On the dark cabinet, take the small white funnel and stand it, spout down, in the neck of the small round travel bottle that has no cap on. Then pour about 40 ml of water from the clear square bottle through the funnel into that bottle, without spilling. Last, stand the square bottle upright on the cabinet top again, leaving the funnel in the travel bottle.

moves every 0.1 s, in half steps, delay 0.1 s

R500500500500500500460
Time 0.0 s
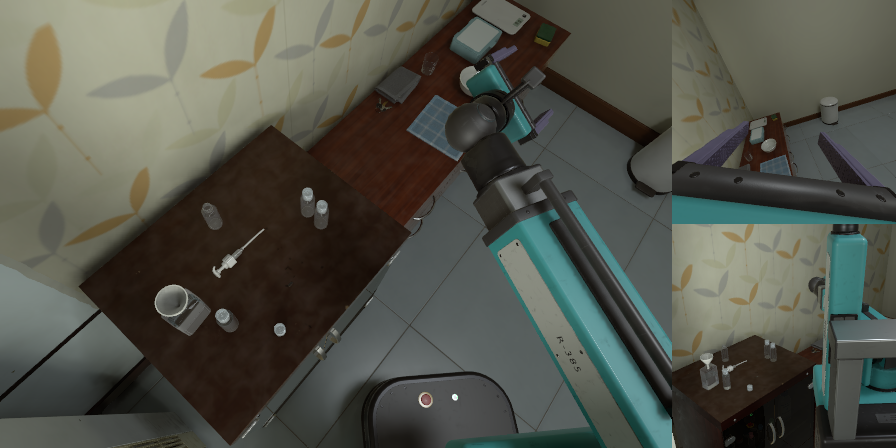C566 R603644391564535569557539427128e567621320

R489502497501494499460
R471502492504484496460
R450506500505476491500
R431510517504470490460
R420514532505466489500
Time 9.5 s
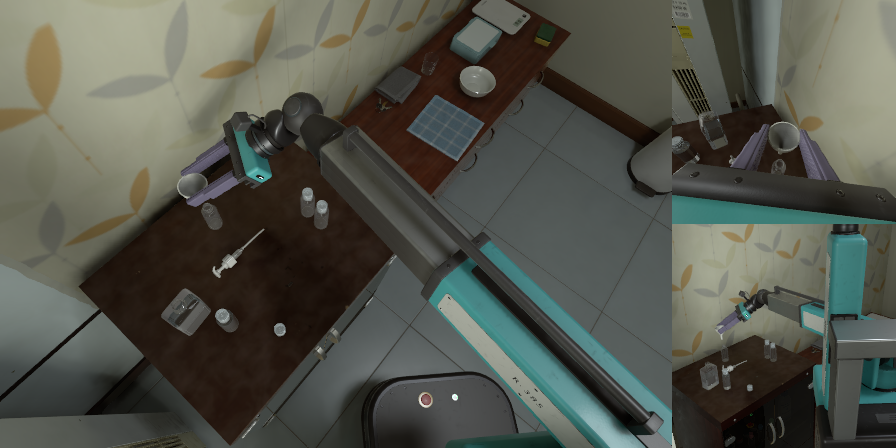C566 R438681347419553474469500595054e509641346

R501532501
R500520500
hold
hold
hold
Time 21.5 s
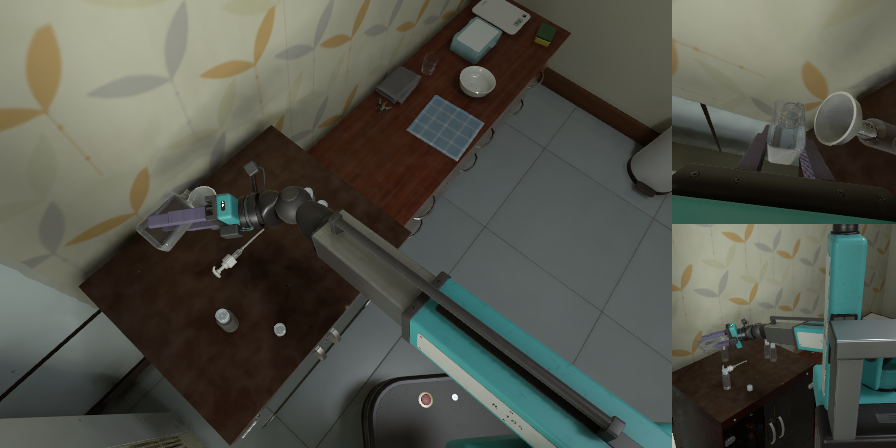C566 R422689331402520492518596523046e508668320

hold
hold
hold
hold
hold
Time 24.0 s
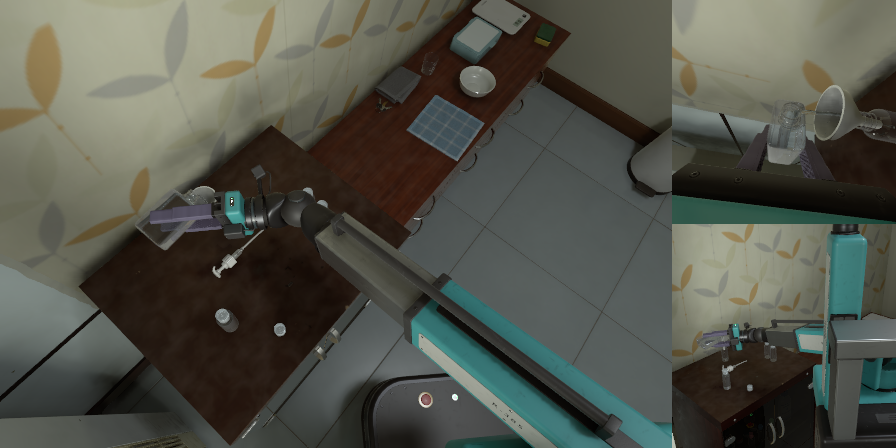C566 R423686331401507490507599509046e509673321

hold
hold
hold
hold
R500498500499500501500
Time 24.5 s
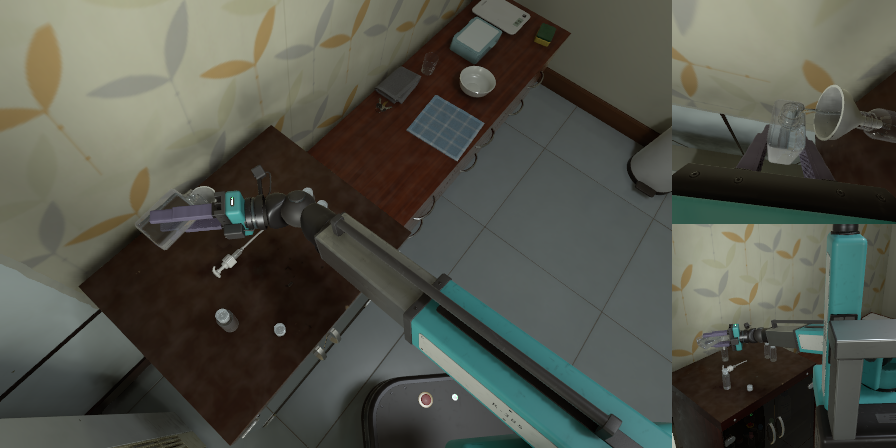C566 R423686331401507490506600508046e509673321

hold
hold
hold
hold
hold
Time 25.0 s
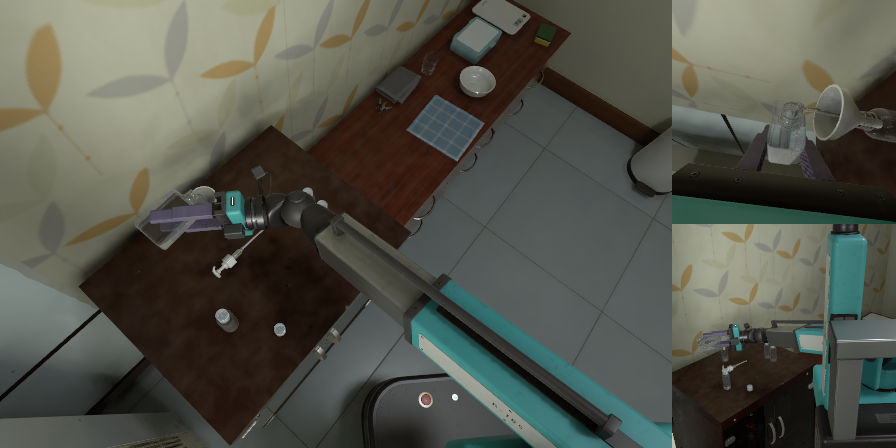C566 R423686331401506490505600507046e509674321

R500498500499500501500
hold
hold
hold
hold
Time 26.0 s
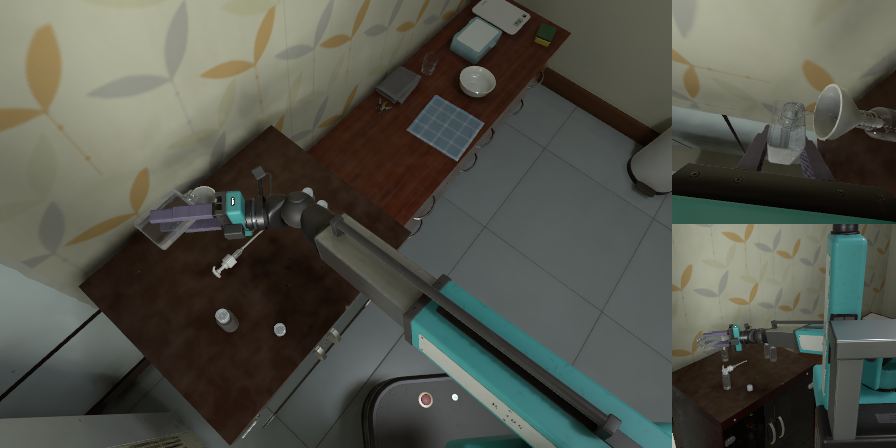C566 R423686331401505490504600506046e509674321

hold
R500496500499500501500
hold
hold
hold
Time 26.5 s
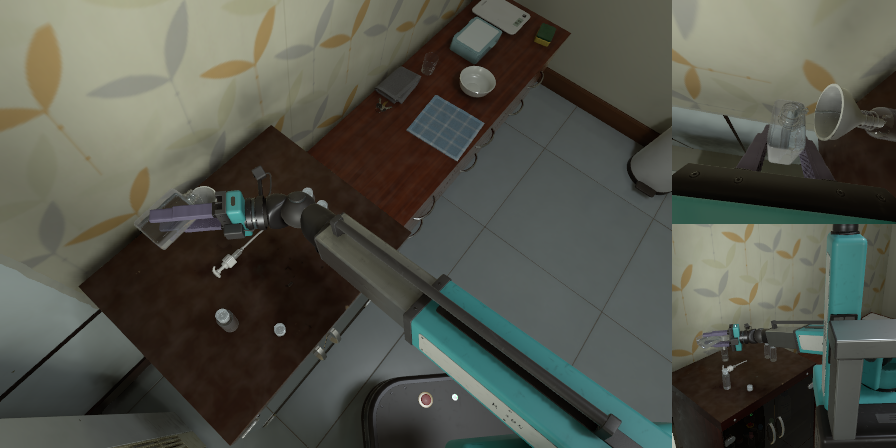C566 R423685331401504490504600505046e509674321

hold
hold
hold
R501504499506500494500
R503508500514500488500
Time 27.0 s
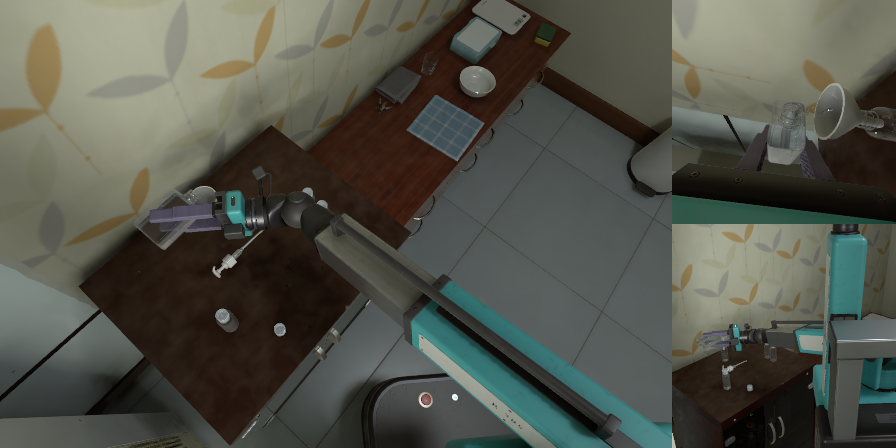C566 R423686331401506490505600507046e509674321

R500510500518500484500
R500512500518500484500
R499510499514500488500
R499508499511500491500
hold
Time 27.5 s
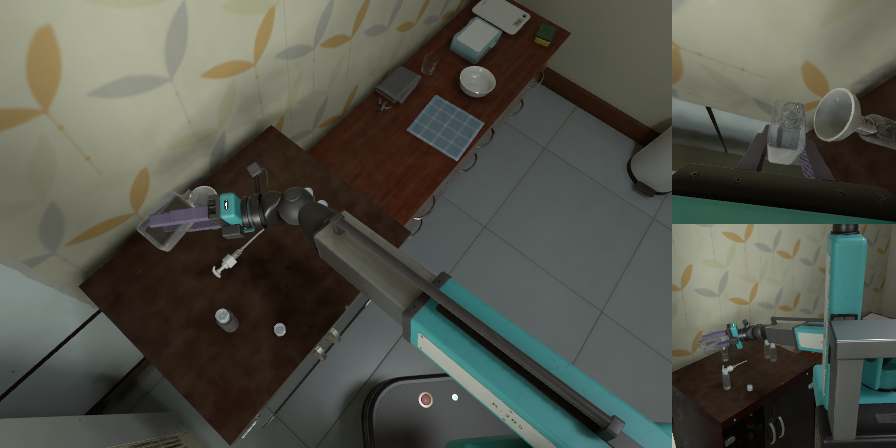C566 R423689331402519491517596521046e508668320

hold
hold
hold
hold
hold
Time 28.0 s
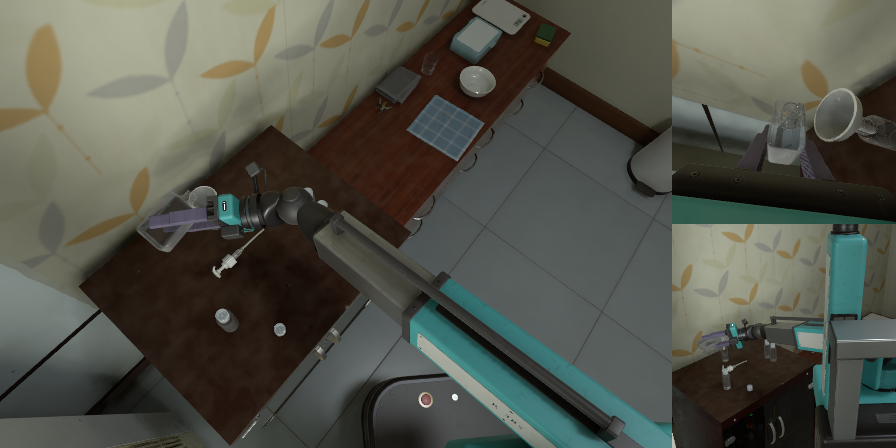C566 R423689331402520491518596521046e508668320

hold
hold
hold
R500496500497500503500
R501494501496500504500
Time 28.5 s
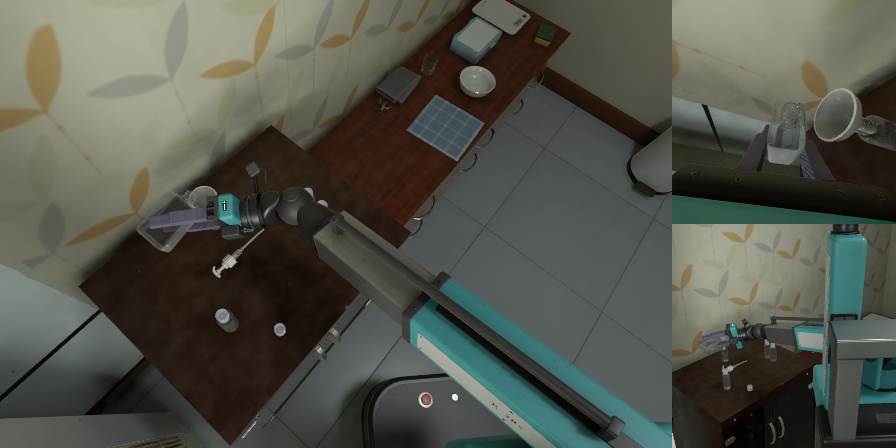C566 R423689331402519491517596521046e508668320

R503494503494500506500
R503492503493500507500
R500492500490500507500
R500492500490500507500
R500492500492500506500
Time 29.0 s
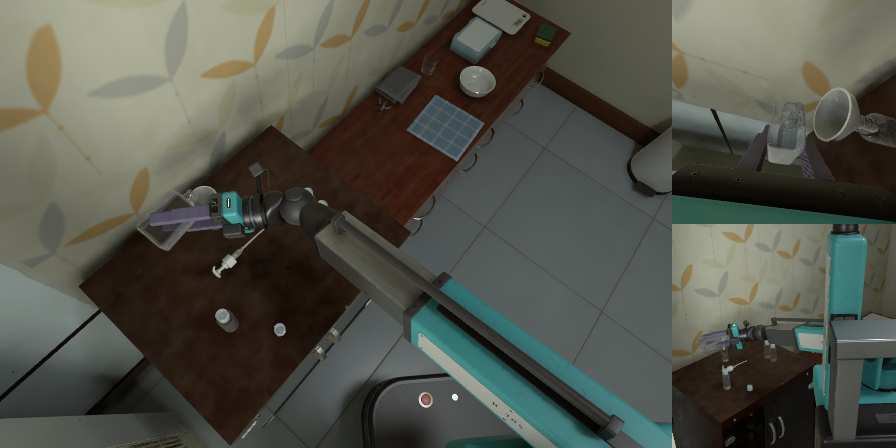C566 R423687331401513490511598514046e509671321

R500494500493500507500
R499494499492500509500
R500496500490500507500
R500496500492500506500
R500494500494500506500
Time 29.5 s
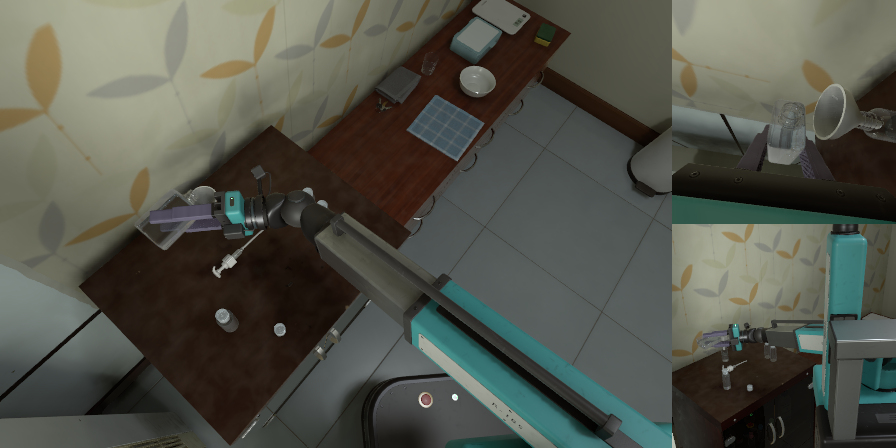C566 R423686331401506490505600506046e509674321

R500494500496500504500
hold
R501498499499500501500
R501498499499500501500
R500498500
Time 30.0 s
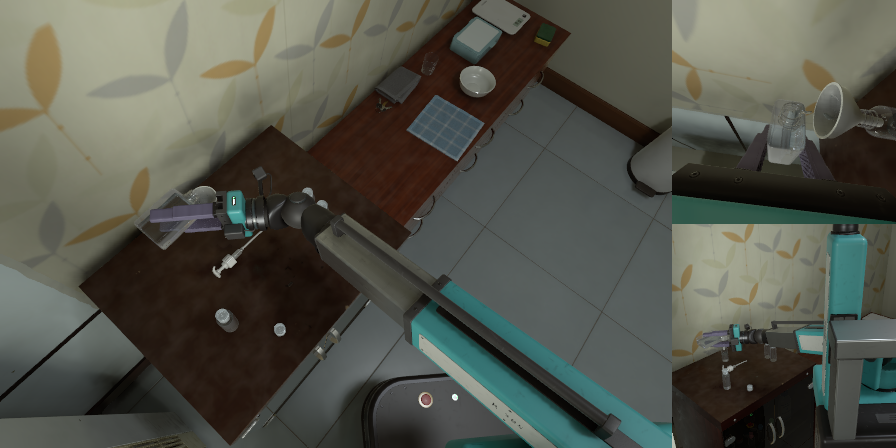C566 R423685331401503490503600504046e509675321

hold
R500498500499500501500
hold
hold
hold
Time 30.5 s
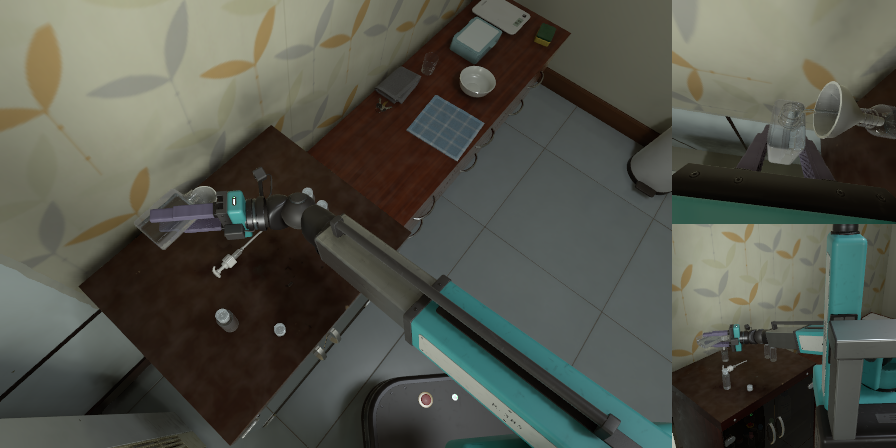C566 R423685331401502490502600503046e509675321

R500504500506500494500
R500508500514500488500
R500510500519500485500
R501510501519500485500
R500510500515500487500
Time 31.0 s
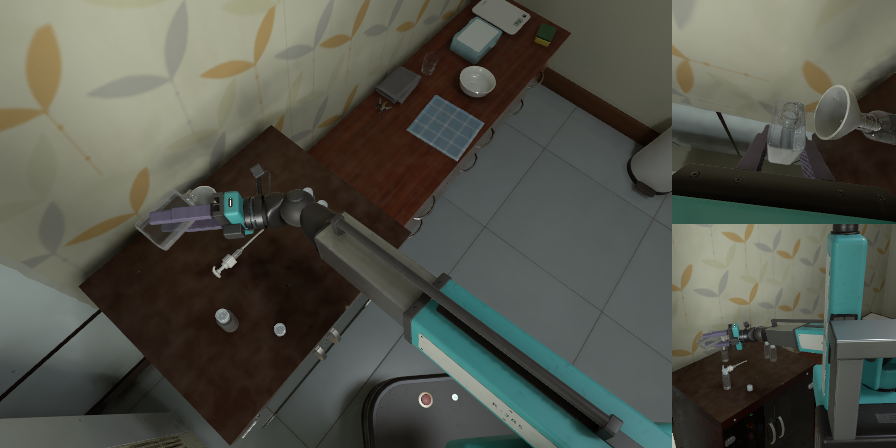C566 R423687331401513491511598515046e509671321

R499508499511500491500
hold
hold
hold
hold
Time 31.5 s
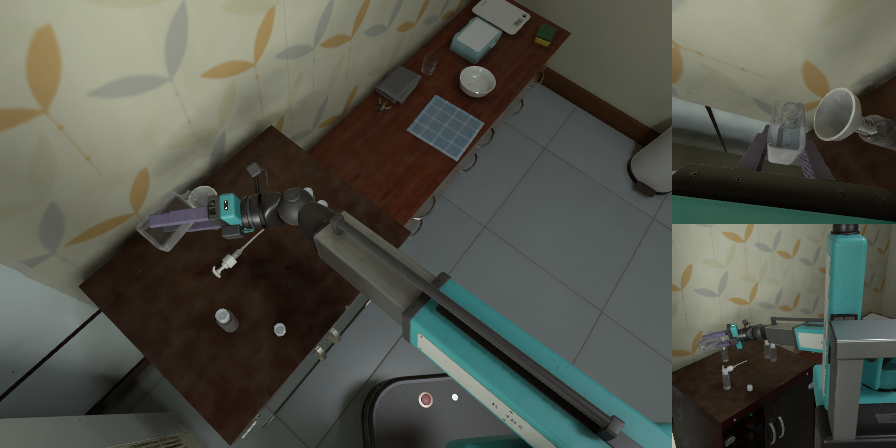C566 R423688331402517491515597519046e508669320

hold
hold
hold
hold
hold
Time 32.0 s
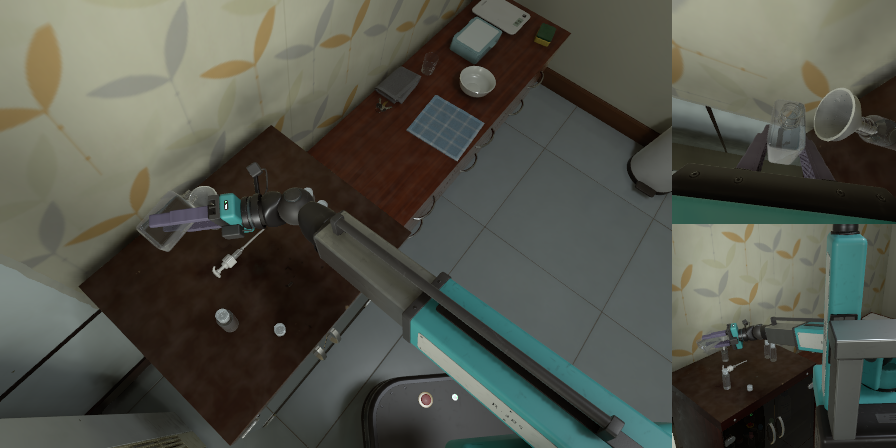C566 R423688331402517491515597519046e508669320

R499504499506500494500
R497512494514500488500
R496520493521500484500
R496524493525500480500
R497526494528500477500
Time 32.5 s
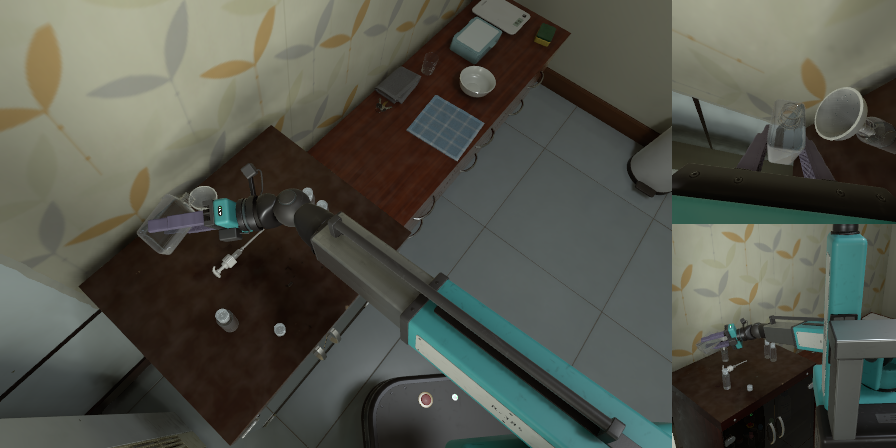C566 R422692330404529494526591532046e506665317

R497524492529496478500
R501518487528488482500
R504514482525480485500
R505510477524474487500
R505506474522470488500
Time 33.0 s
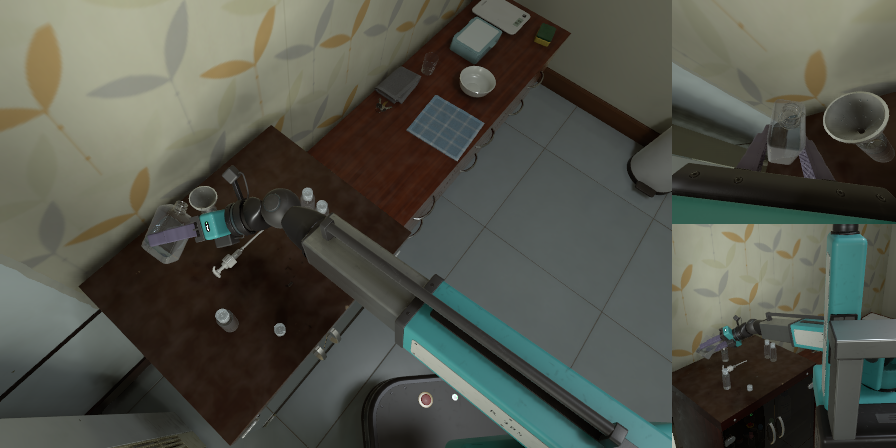C566 R422697326411545492533575557046e502659315

R508504474521470490500
R508506474521470490500
R508506474521470490500
R506506476522470491500
R506504476522468494500
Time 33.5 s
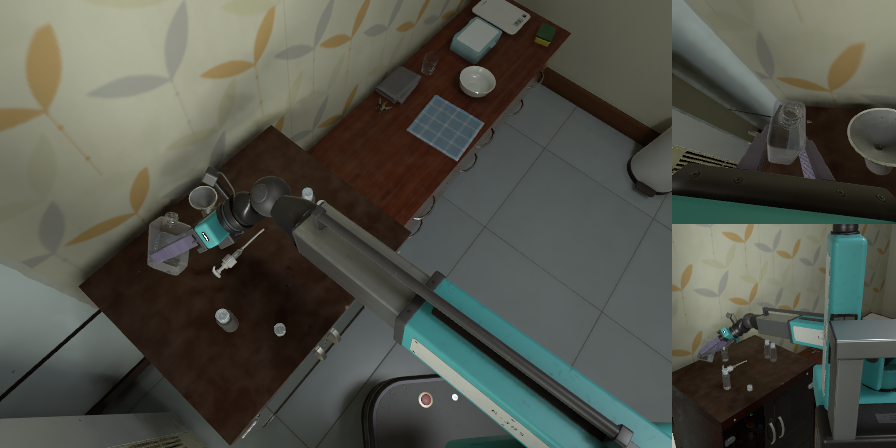C566 R424699319420557479521559578046e498654317

R508504474521468498500
R509506476520468499500
R509506476520470499500
R506504476521468498500
R508504474523468499500
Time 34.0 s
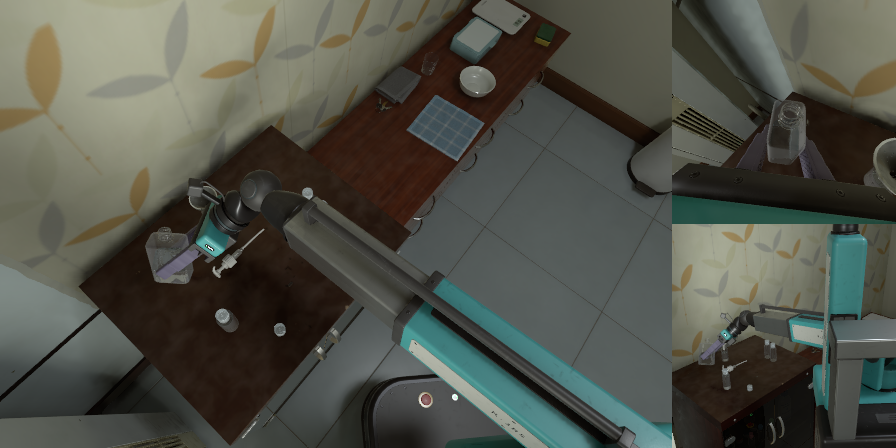C566 R426700312429563469497542591046e494652318

R509504476521468501500
R508504474518468504500
R508504474517466505500
R508504474517466505500
R508502474517466505500
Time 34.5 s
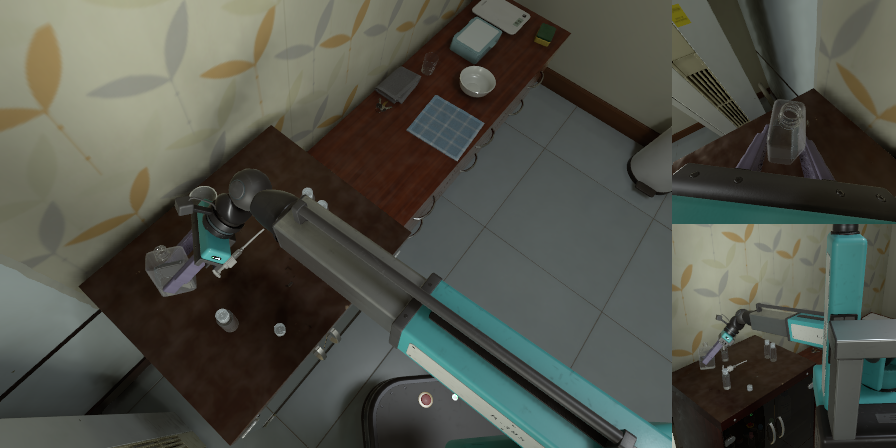C566 R428702306438567460468525592046e491650318

R508502474516466507500
R508504474516466507500
R509506473513466507500
R508504471512464508500
R508504471509464508500
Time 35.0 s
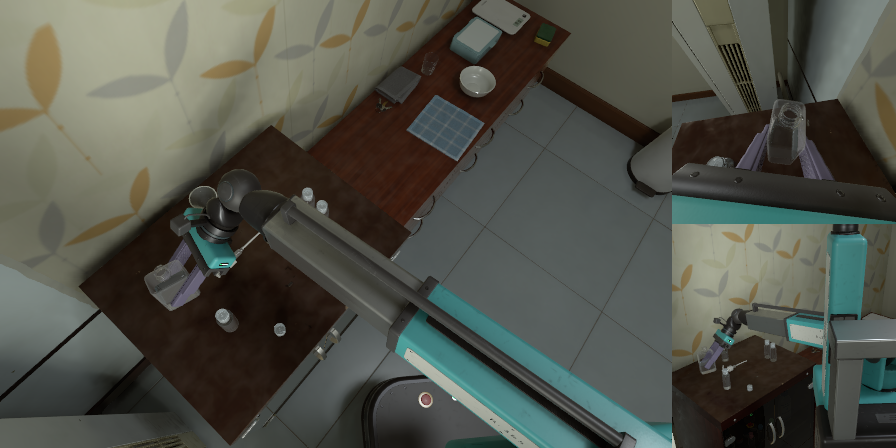C566 R430703299447570451440510579046e486650317

R511504471507464507500
R511504471507464507500
R509510473506466506500
R506518479506472506500
R505536489503482503500
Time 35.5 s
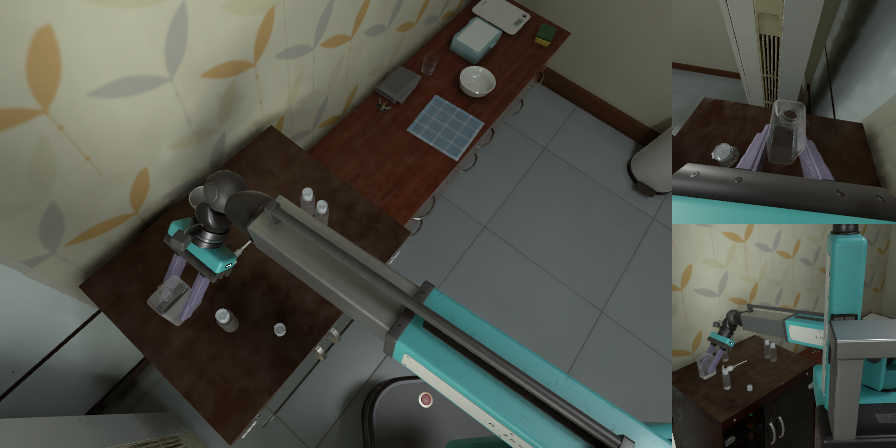C566 R432706292460570442418501558046e480652317

R504548496
R501542499
R500530500
R499520501501500501500
R501516501
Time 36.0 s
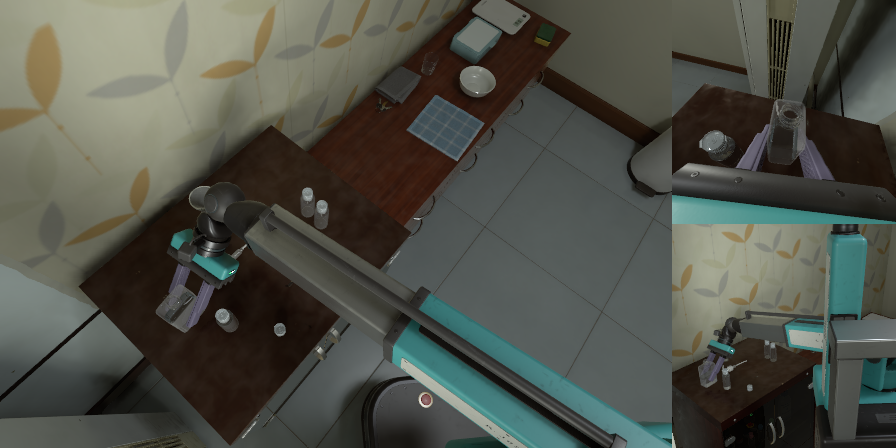C566 R433715291461570441417500555046e479661318

R501510501
hold
hold
R500500500500500500516
hold
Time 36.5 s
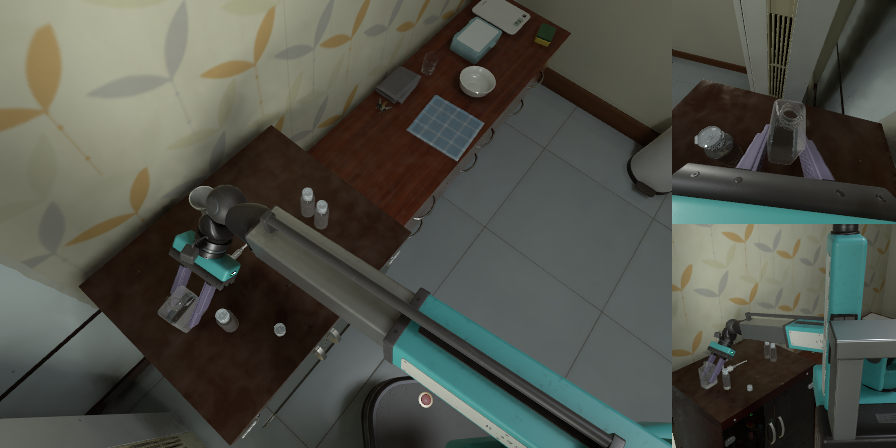C566 R433717291461570441416500555046e480662318

hold
hold
hold
hold
hold
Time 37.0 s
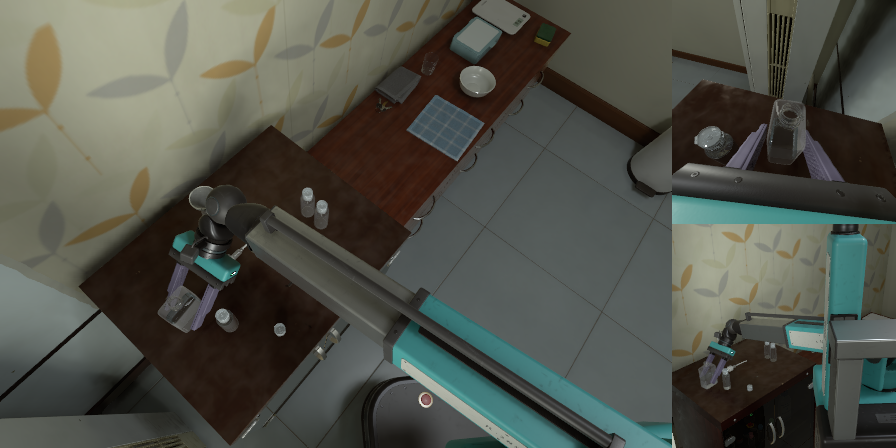C566 R433717291461570441416500555062e480662318

hold
R509484514
R518466528
R528448540
R532436547
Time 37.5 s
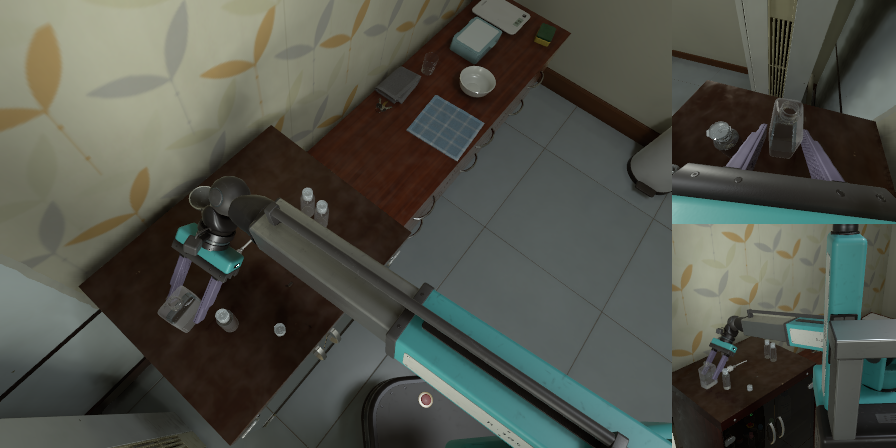C566 R436711296461570441417500555062e483657322

R534422551
R531414549
R528416540
R524424533
R516440526
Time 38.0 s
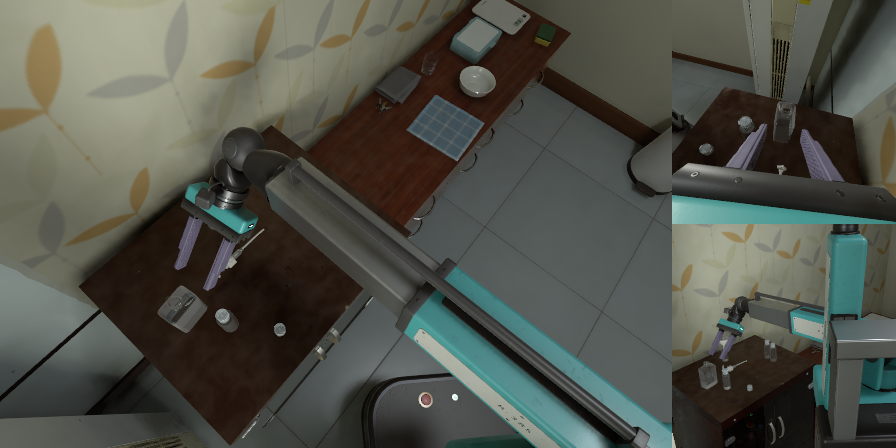C566 R444690307461570441417500555062e489638332

R512456519
R506476511
R503492503
hold
hold
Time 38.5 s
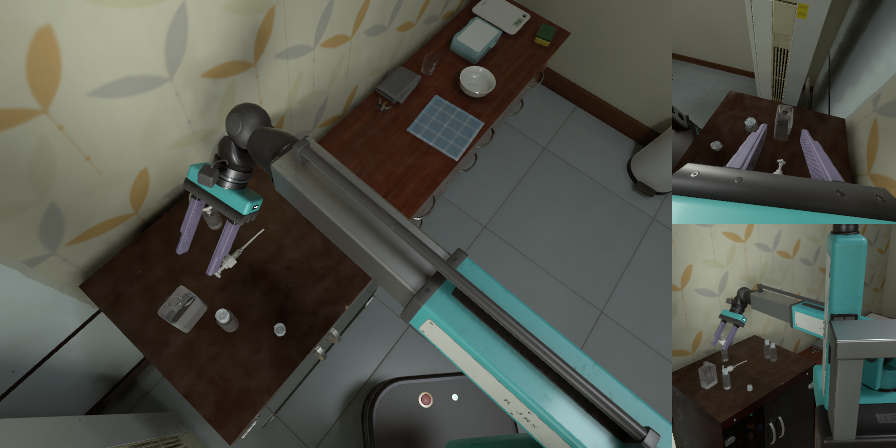C566 R446684310461570441416500555062e491633334

hold
hold
hold
hold
hold
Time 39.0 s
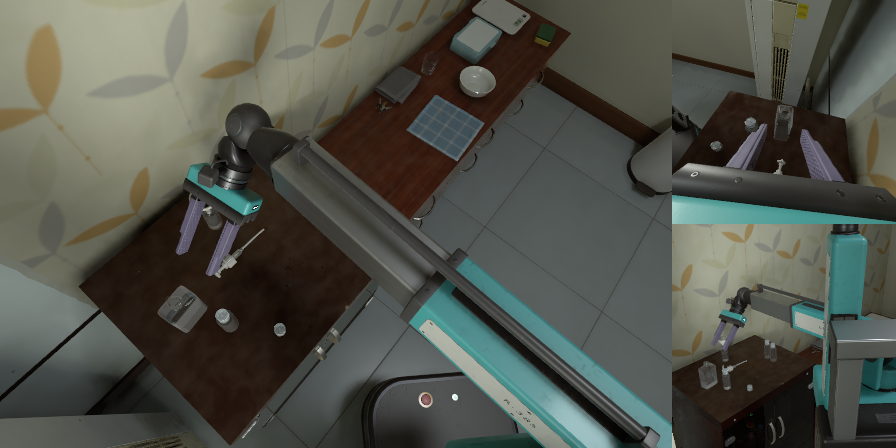C566 R446684310461570441416500555062e491633334

hold
hold
hold
hold
hold
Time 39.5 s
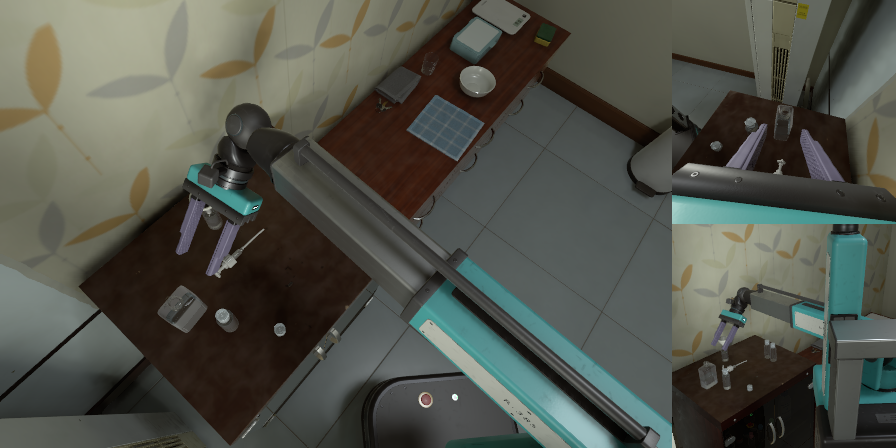C566 R446684310461570441416500555062e491633334

hold
hold
hold
hold
hold
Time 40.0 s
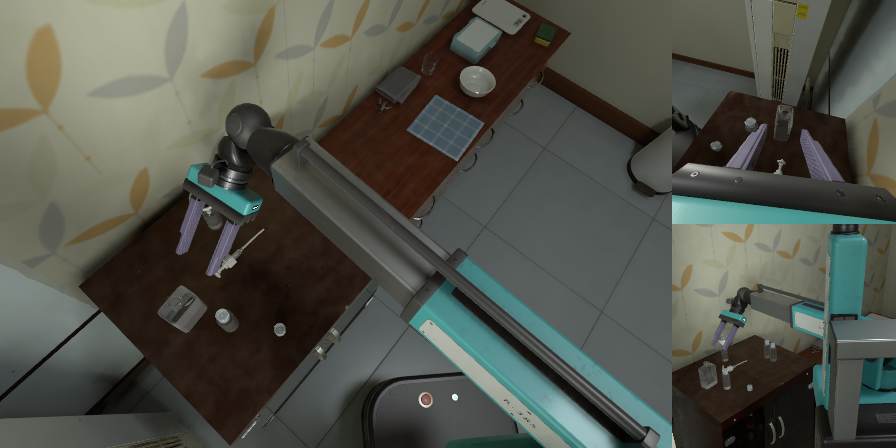C566 R446684310461570441416500555062e491633334

done
